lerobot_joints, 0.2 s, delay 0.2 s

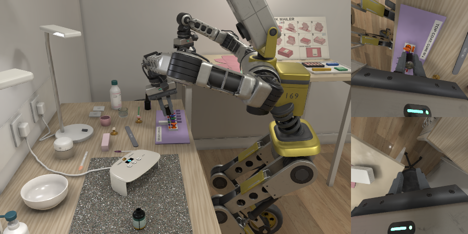R joints 100 72 -73 102 -81 115 -117, 386 -376 918, 0 0 -100, 50 87 0, 35. L joints 115 29 -111 99 125 -83 -16, 388 93 835, -25 -6 -97, 94 22 -26, 18. Torso joints 223. Base. Camera 199 1172 1314, 13 -90 -42, -99 -15 0
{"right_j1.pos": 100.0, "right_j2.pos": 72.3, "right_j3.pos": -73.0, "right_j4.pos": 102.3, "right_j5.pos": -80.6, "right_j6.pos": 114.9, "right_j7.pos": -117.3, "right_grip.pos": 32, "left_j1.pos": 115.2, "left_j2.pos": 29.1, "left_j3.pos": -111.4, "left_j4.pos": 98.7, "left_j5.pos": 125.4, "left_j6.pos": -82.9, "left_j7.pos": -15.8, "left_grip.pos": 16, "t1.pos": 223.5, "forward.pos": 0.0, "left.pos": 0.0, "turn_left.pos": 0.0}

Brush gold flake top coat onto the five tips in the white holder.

{"right_j1.pos": 100.0, "right_j2.pos": 72.3, "right_j3.pos": -73.0, "right_j4.pos": 102.3, "right_j5.pos": -80.6, "right_j6.pos": 114.9, "right_j7.pos": -117.3, "right_grip.pos": 32, "left_j1.pos": 115.2, "left_j2.pos": 29.4, "left_j3.pos": -111.3, "left_j4.pos": 100.5, "left_j5.pos": 125.0, "left_j6.pos": -82.1, "left_j7.pos": -14.5, "left_grip.pos": 0, "t1.pos": 223.5, "forward.pos": 0.1, "left.pos": 0.0, "turn_left.pos": 0.0}
